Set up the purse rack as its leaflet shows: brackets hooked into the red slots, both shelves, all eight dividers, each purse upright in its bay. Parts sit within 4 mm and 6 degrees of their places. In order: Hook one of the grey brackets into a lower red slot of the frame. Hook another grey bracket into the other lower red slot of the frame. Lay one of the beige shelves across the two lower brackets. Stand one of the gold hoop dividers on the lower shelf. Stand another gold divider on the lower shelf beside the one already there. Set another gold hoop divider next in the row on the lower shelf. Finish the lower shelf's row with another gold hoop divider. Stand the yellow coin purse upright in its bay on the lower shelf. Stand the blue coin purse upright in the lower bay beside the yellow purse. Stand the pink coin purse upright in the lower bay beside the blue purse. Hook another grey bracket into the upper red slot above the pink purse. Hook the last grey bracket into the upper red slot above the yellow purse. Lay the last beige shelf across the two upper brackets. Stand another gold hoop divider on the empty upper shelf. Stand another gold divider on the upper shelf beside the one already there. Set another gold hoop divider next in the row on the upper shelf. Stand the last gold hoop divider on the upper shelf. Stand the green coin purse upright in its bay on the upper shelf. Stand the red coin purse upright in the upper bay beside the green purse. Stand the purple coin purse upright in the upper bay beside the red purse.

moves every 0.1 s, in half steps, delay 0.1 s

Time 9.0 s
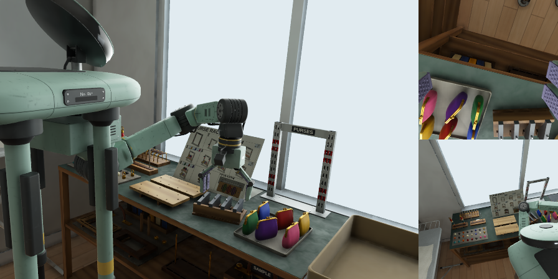C513 R518592466500600500408500540120e482552546

hold
R502502506502500499500
R505506516503500498460
R509514537508498497460
R514524558511498495460
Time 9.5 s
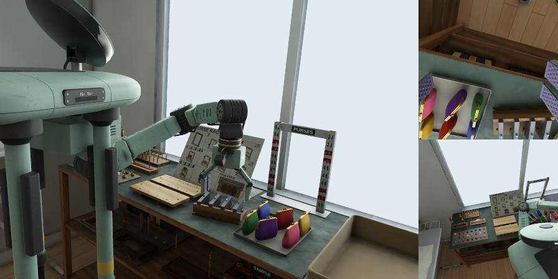C513 R518593468501600501408500540117e482552547

R519530578515498493460
R524532592519496492460
R525534601521496491460
R527536604522496490460
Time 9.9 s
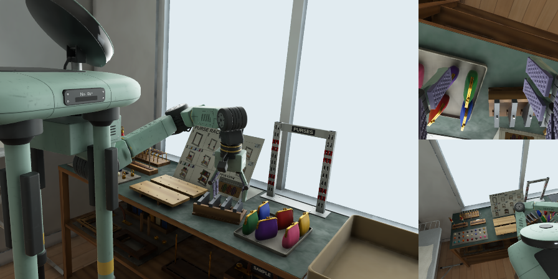C513 R523600486506599514407500538080e476553554

R526536602521496491460
R525534601519496492468
R525536598516498495500
R526540595512498497500
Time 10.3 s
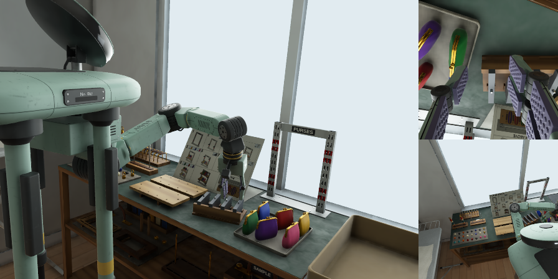C513 R527607506510596527406500535048e468554562

R526540588
R523538576503500498500
R518532557
R512522533
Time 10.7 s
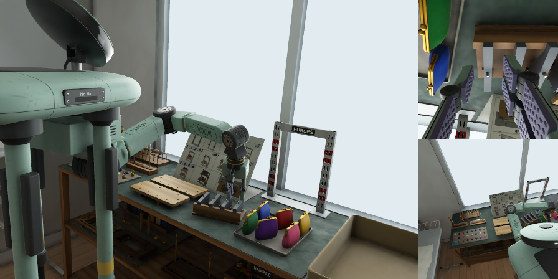C513 R533615525511594532406500534034e461558569

R507512515
hold
hold
R500500500
R502504506e499508503
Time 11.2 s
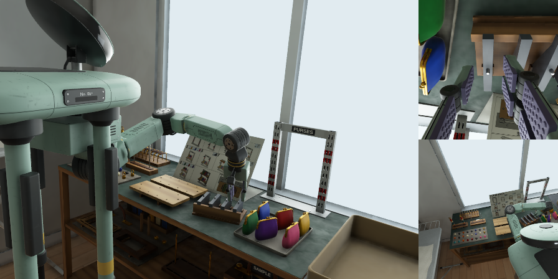C513 R534618529512594532406500535034e460560570

R505512511e499514506
R510522522
R513530532
R512536533
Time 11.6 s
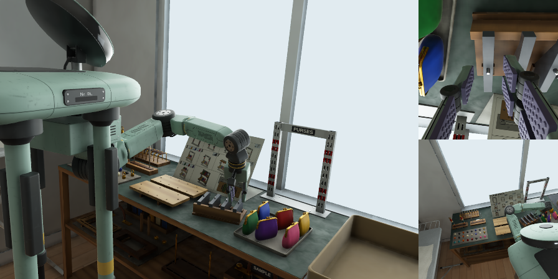C513 R535621532512594532406500535034e460562571

R510540527
R506536517
R504530509
R502522503
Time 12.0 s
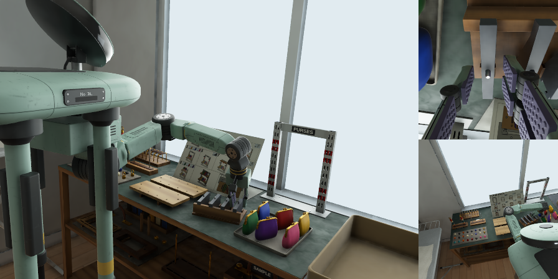C513 R537628538512594532406500535034e459566573

R501514502
hold
R500500500
R500500500500500500466
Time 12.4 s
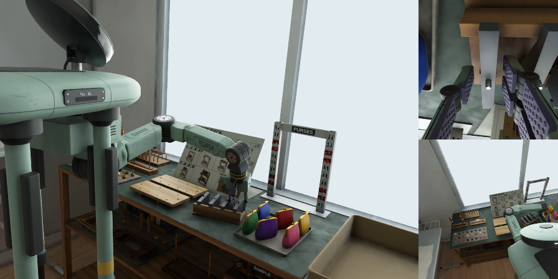C513 R538632538512594532406500535034e459568573

hold
hold
hold
hold
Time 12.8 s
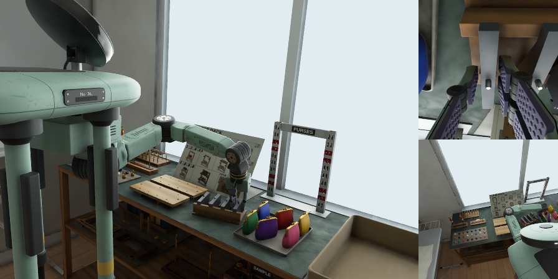C513 R538632539512594532406500535020e459568573

hold
hold
hold
hold
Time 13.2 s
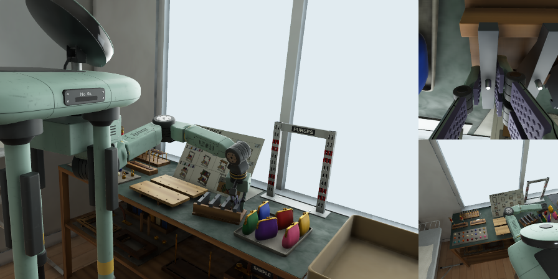C513 R538632539512594532406500535014e459568573

hold
R500496500
R500492500
R500486500
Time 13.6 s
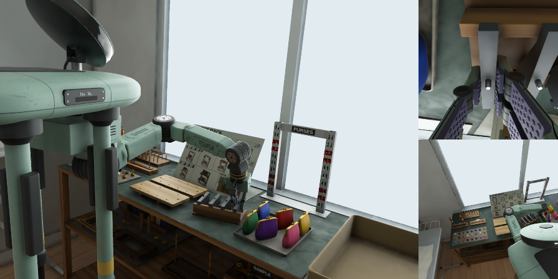C513 R538632538512594532406500535013e459568573

R500478500
R501468502
R502458503
R509448503500502500500
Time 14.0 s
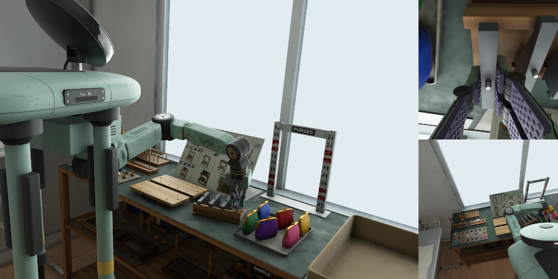C513 R538627539512594532406500535013e458565573

R522442508
R539444513500502500500
R558448520500502500500
R574458526500504500500
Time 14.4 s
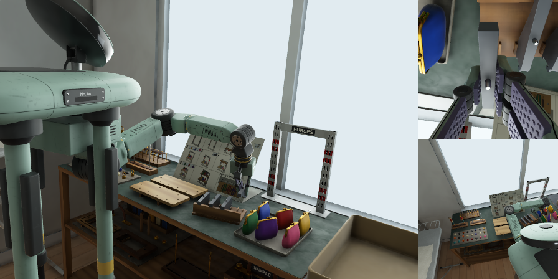C513 R542616540512594532407500536013e460560571

R583468529
R580480527502504499500
R566488524
R547494517
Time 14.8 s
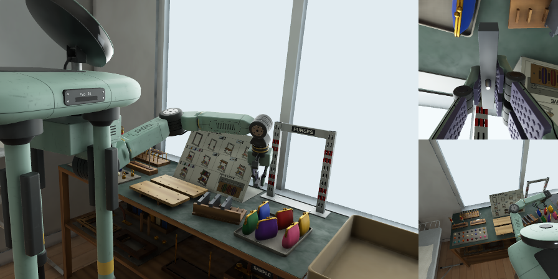C513 R559609546512594531407499538013e469559564

R528498510501502497500
R512500504
hold
hold
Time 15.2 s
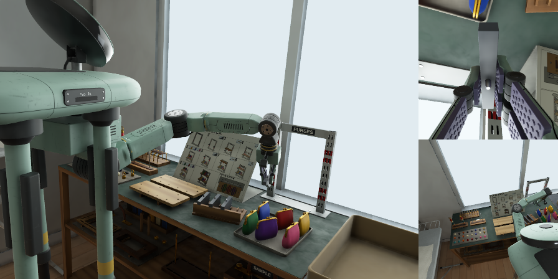C513 R566608549513594531408500539013e473560561

B501500499
B508502491
B522506477
B537510462
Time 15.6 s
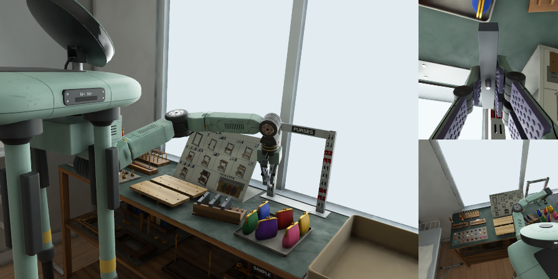C513 R568607548514594531409500541013e474560561

B548513451
B553514446
B553514446
B546512453
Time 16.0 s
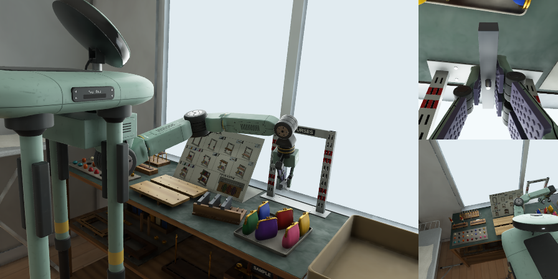C513 R582608543518594529414500552013e492560568

B533509465
B518505480
hold
hold
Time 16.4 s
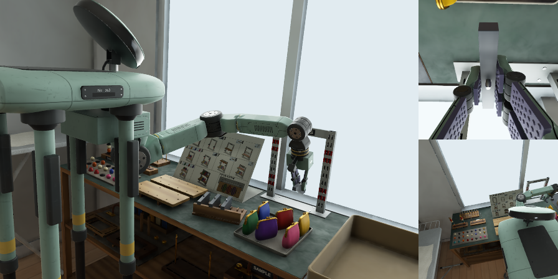C513 R595608537521594527421500561013e508560572

hold
hold
hold
hold
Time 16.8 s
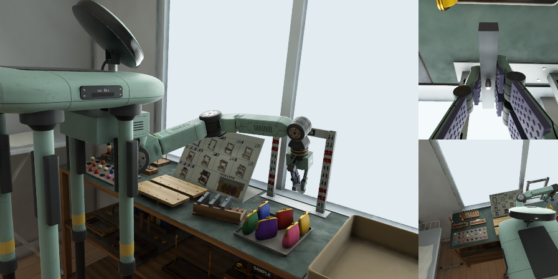C513 R594608537521594527421500561013e507560572

hold
R508504502
R520510501
R534522502
R548530500
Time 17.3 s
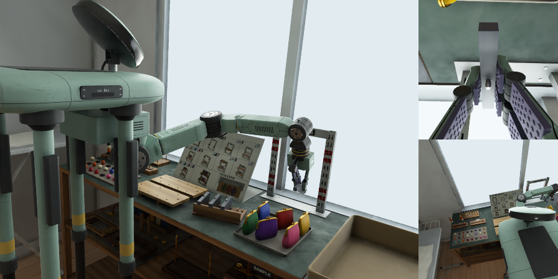C513 R596608538521594527420500561013e509560571

R554534503
R553534504
R538526504
R523516502501502497500
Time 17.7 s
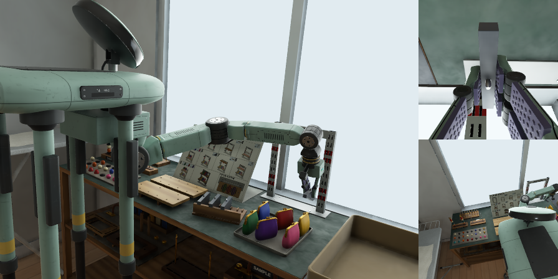C513 R607616538520594527420500561013e514565563

R510508501
R504502500
hold
hold
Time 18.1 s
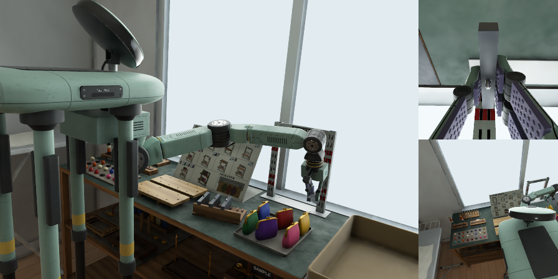C513 R610618539521594527421500561013e516567561

R502500503
R507498507498500501500
R512498511
R516498514497502502500
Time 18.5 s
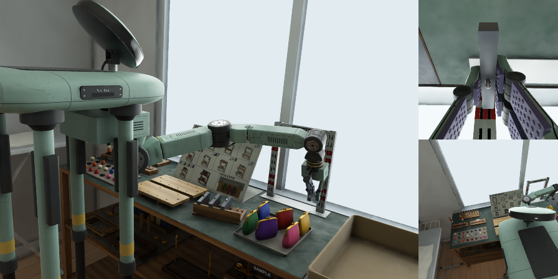C513 R611618539521594527421500561013e516567561

R515498512
R511498510
R510498508
R509500511
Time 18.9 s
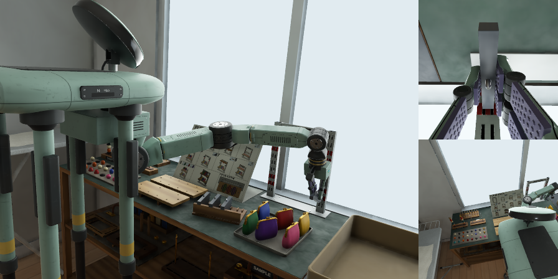C513 R614618542520595525422500562013e517568558

R509500511
R509500511
R509500511
R508500512
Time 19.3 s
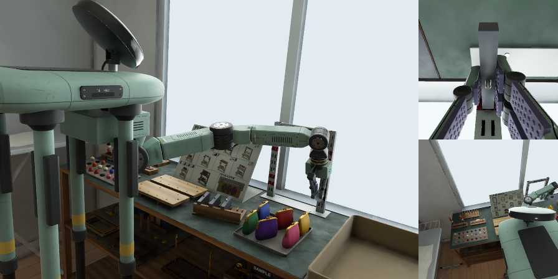C513 R616618544520595525421500562013e518568557

R505500508
hold
hold
R501504502
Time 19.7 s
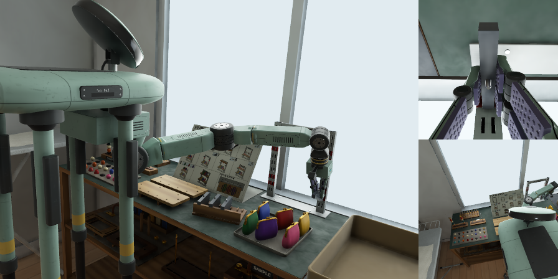C513 R617618545520595525422500562013e518569556

R501508502
R500514500503500501500
R498514501
R500510500502500499500
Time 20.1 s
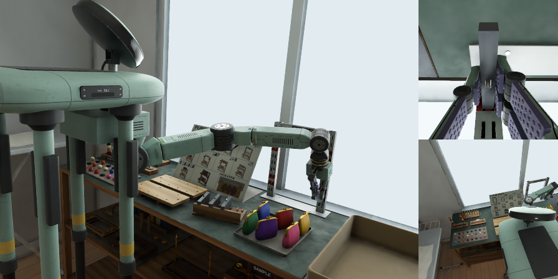C513 R617620545520594526422500562013e518569556

hold
hold
R500502500498500501516
hold
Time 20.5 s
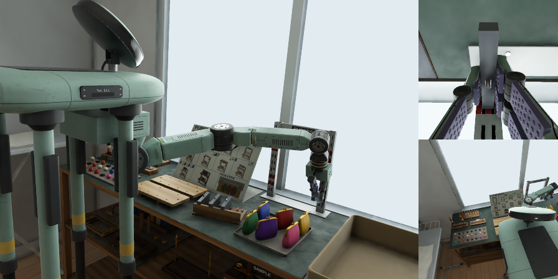C513 R617620545521594527422500562013e518570557

hold
hold
hold
hold
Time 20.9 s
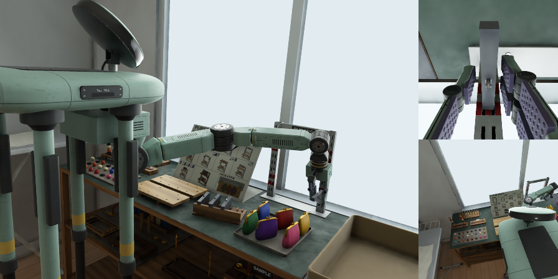C513 R617621545520594526422500562030e518570556

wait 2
R499494498
R496486498
R493474493
R488462489
R478446481
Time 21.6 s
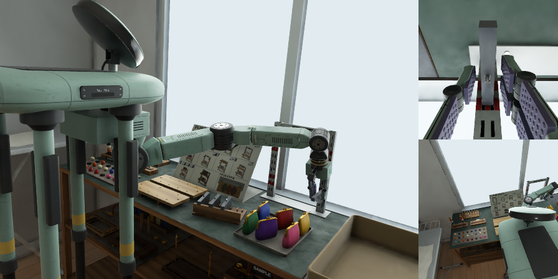C513 R616619545520594526422500562030e518568557

R464438478500500500504
R444444479
R425456484500498500500
R408470486500496500500
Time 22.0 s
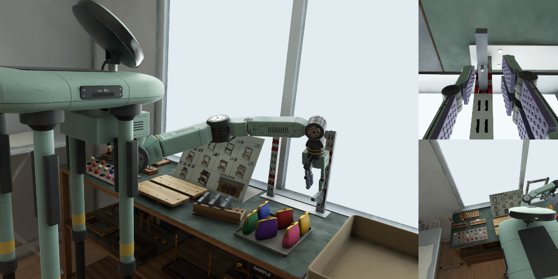C513 R608606540521594526422500562034e514561561

R395488489501494502500
R389500493499490503500
R391506494499486503500
R389510493499484503500e455496553
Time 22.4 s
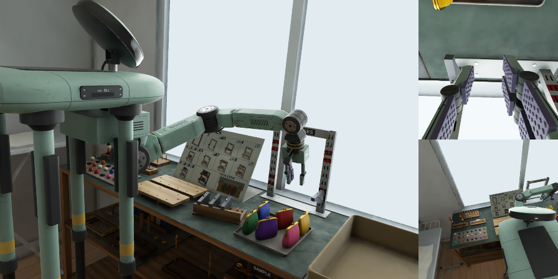C513 R587602538521594528419501559034e503555575

R390514495499484503500
R388518496499482503500
R391520494498482501500
R391522494498484501500
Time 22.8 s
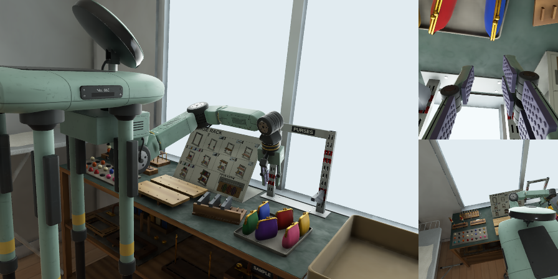C513 R566604536518594530414500551034e493553586

R392526496499484503500
R393530493499486503500
R397536493499488503500
R409538495499492503500
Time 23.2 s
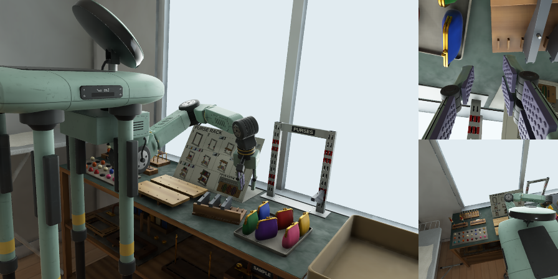C513 R544609535515594531408501540034e484552592

R425536494499494503500
R452528495
R472522497
R487512499
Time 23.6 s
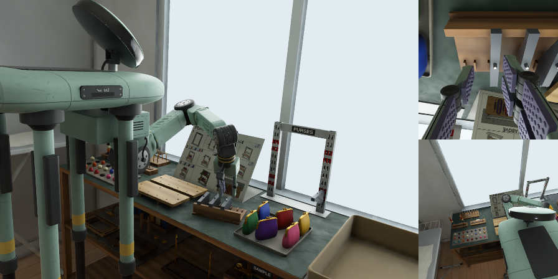C513 R526616533513594532407501536034e480553596

hold
hold
hold
R503504505
R505512511
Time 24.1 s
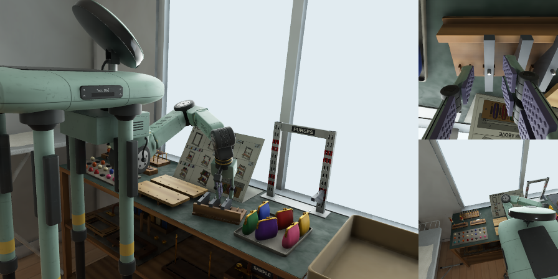C513 R523618533512594532406500535034e480554596

R508522523
R510532534
R513538535
R511540528
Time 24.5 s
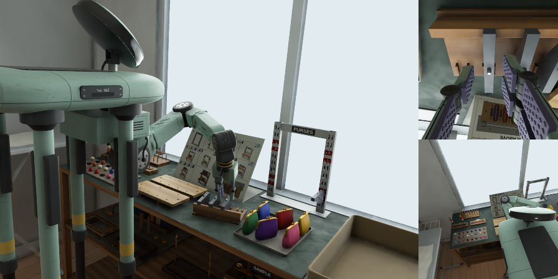C513 R525623538512594532406500535034e477557599

R506534517502500499500
R502530511
R500522504
R502514503
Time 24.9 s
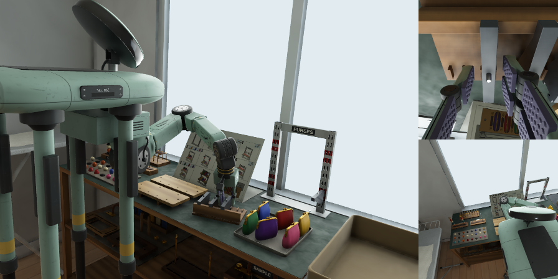C513 R526630542512594532406500535034e476560601

R501506502
hold
hold
R500500500500500500466
hold
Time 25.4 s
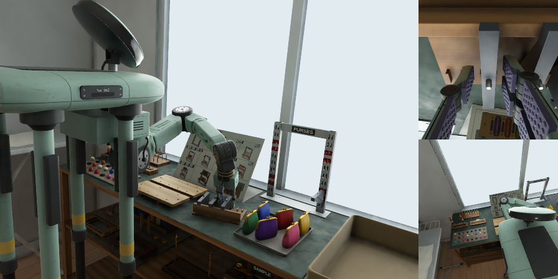C513 R527632543512594532406500535034e476561601

hold
hold
hold
hold
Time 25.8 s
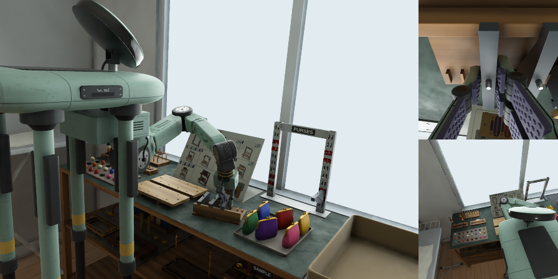C513 R527632543512594532406500535014e476561601

hold
hold
hold
hold
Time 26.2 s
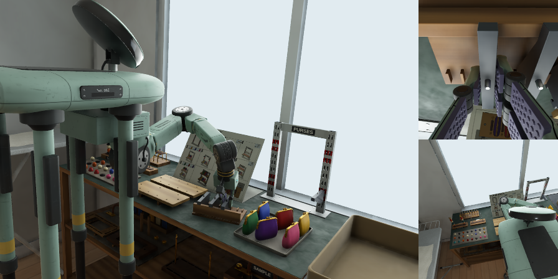C513 R527632543512594532406500535014e476561601

R500496500
R500490500
R500480500
R500472500e496494500
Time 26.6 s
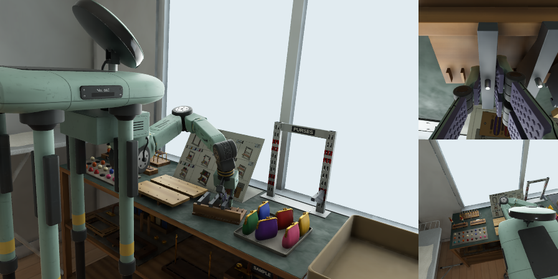C513 R527631543512594532406500535013e476561601

R501460502
R508450505
R522442512500504500500
R540444522500508500500
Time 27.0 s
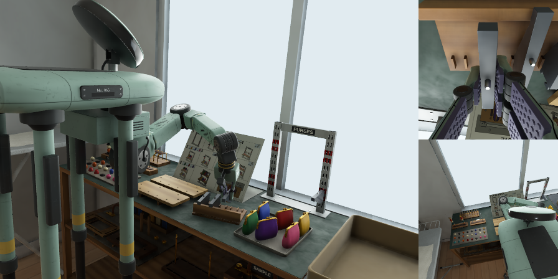C513 R527623543512594532406500535013e474558601

R564452537500512500500
R579464549500514500500
R587480558500518500500
R593492563502522499500
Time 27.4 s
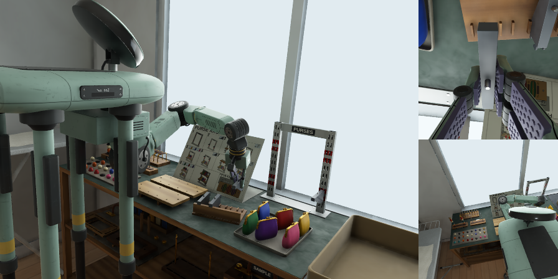C513 R539613550514594530409500542013e473556601

R588504567501522497500
R582512568501520497500
R568522565501518497500
R556526557501514497500e504530507
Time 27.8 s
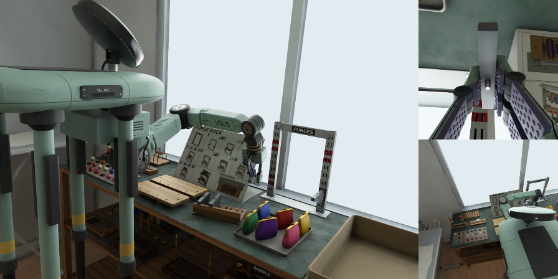C513 R556612563518594528416500554013e474560602

R535524544502510499500e502526506
R519518526502506499500
R508508512
hold
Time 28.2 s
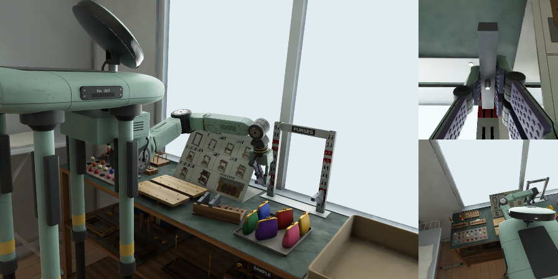C513 R566618575521594527422500562013e475565603

hold
R499502498
hold
hold
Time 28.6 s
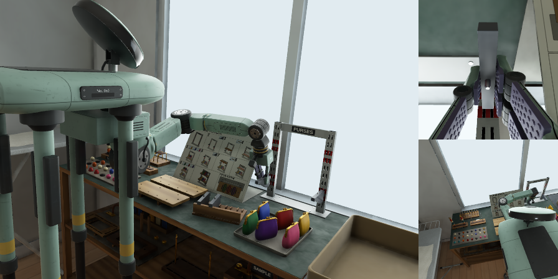C513 R567618575521594527422500562013e475565603

hold
R499500498
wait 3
R505500504
R509498511498500501500
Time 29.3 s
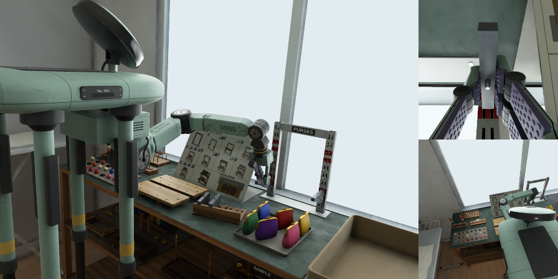C513 R566618575521594527422500562013e475565603

R511498514497500502500
R511498514
R509500511
R508500512
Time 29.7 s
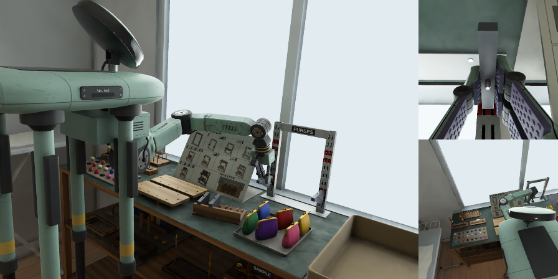C513 R568618577520595525422500562013e476565602

R508500512
R510500512
R510500512
R509498511
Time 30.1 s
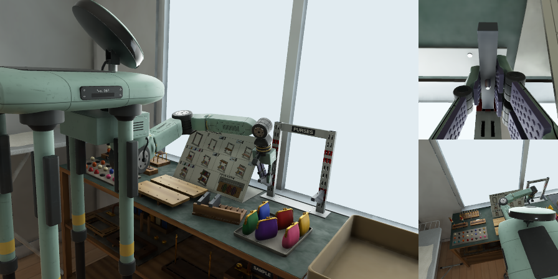C513 R571618580520595525422500562013e476566602

R504498507
hold
hold
R501504502
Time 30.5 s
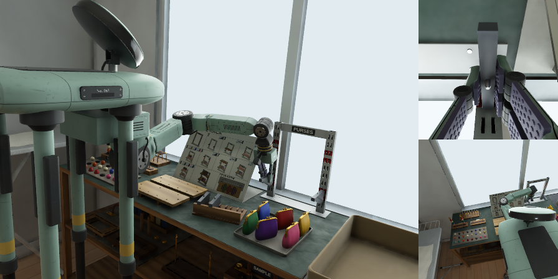C513 R572618581520595525422500562013e477566602

R501508502
R500514500502500499500
R500516500
hold
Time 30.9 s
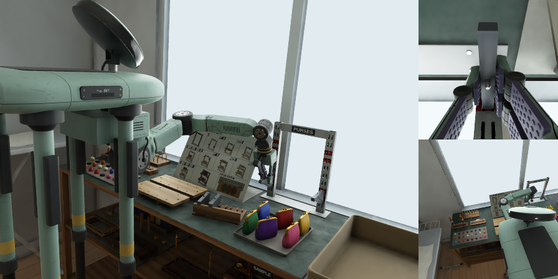C513 R572620581521594526422500562013e476566602

hold
hold
R500502500500500500516
hold
hold
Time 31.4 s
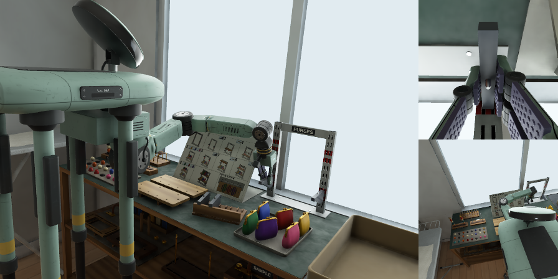C513 R572620581521594526422500562014e476567602

hold
hold
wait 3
R499494498
R498486497
